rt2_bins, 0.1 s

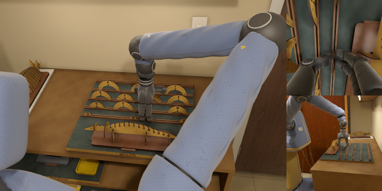R 703 -167 54, -5 0 -100, -100 1 5, 2, tips 0 -13 177, 15 12 178, -15 12 178. Base. Camera -147 -307 905, 75 14 -65, 14 -99 -4

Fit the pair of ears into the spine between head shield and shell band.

0 128 128 128 128 128 128 255 128 129 127 128 127 127 128 127 127 128 128 128
